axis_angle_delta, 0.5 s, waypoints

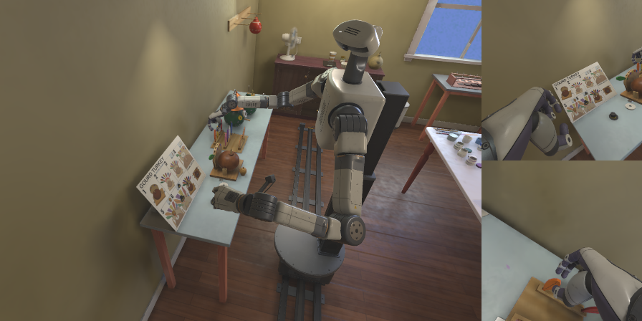R 697 -345 817, 1 9 -100, 100 -9 0, 22, tips 15 29 124, 24 65 125, 6 65 125, -10 40 66, -22 39 59. L 470 441 1026, 22 -41 -88, -91 25 -34, 13, tips 17 -27 106, 18 -66 108, 7 -44 74, -10 -41 66, -21 -39 60. Base. Camera 349 1047 1708, 9 -77 -63, -99 -15 4

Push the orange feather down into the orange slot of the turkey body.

right position: 0.0 0.0 -2.6; rotation: -0.99 0.09 -0.08 0.5; gripper: 1.0; thumb: 0.0 0.8 -0.1; index: 0.0 -0.6 0.0; middle: 0.0 -0.7 -0.1; ring: 0.0 0.0 0.0; little: 0.0 0.0 -0.1
left position: 0.0 0.0 0.0; gripper: 1.3; thumb: 0.0 0.0 0.0; middle: 0.0 0.0 0.0; little: -0.1 0.0 -0.1
base: 0.0 0.0 0.0
